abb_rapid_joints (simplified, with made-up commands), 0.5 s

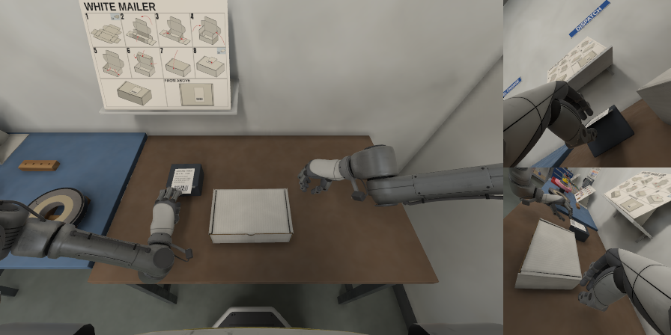R joints 61 70 -102 120 25 -15 43, 520 -189 153, 5 7 -100, 49 87 8, 10, tips 16 37 134, 25 64 135, 6 64 135, -12 65 131. L joints 39 52 -103 115 123 96 -59, 519 259 86, 81 3 -58, -58 -2 -82, 25, tips 15 -30 134, 25 -71 136, 7 -72 135, -11 -72 131. Torso joints 867. Base. Head 0 52. Camera 130 0 759, 62 0 -78, 0 -100 0
T_ROB_R: MoveAbsJ [60.7,70.2,-101.7,120.3,25.5,-15.4,43.2], v10, fine, tool0;
T_ROB_R: g_MoveTo 10.3;
T_ROB_R: Set_thumb [16.3,37.2,134.2];
T_ROB_R: Set_index [24.7,63.7,135.3];
T_ROB_R: Set_middle [6.5,63.7,135.5];
T_ROB_R: Set_ring [-11.7,64.5,131.1];
T_ROB_L: MoveAbsJ [39.3,52.1,-102.9,115.4,122.9,96.2,-58.7], v10, fine, tool0;
T_ROB_L: g_MoveTo 25.4;
T_ROB_L: Set_thumb [15.2,-29.8,134.0];
T_ROB_L: Set_index [24.7,-71.3,135.6];
T_ROB_L: Set_middle [6.8,-71.5,135.3];
T_ROB_L: Set_ring [-11.5,-72.4,131.3];
Set_torso [866.5];
Set_base [0.0,0.0,0.0];
Set_head [0.0,51.5];

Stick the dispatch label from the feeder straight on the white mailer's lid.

T_ROB_R: MoveAbsJ [60.7,70.3,-101.8,120.4,25.5,-15.4,43.2], v10, fine, tool0;
T_ROB_R: g_MoveTo 10.0;
T_ROB_R: Set_thumb [16.0,37.3,134.2];
T_ROB_R: Set_index [24.8,63.8,135.2];
T_ROB_R: Set_middle [6.5,64.0,135.5];
T_ROB_L: MoveAbsJ [39.6,51.5,-101.8,113.2,123.7,94.4,-57.9], v30, fine, tool0;
T_ROB_L: g_MoveTo 25.0;
T_ROB_L: Set_thumb [14.7,-29.8,134.0];
T_ROB_L: Set_index [24.6,-71.6,135.2];
T_ROB_L: Set_middle [6.8,-71.6,135.3];
T_ROB_L: Set_ring [-11.5,-71.8,131.3];
Set_base [-0.1,0.0,0.0];
Set_head [-0.1,51.5];
